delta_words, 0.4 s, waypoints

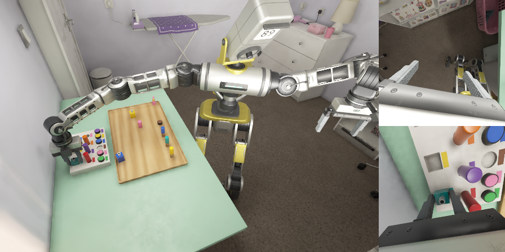R -493 736 570, 0 100 0, 92 0 39, 38. L 544 484 532, 0 100 0, -99 0 15, 110. Base. Camera 781, 2 67 74, 100 -3 0

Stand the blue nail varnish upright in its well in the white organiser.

R right 2 up 49 away 1 L right 0
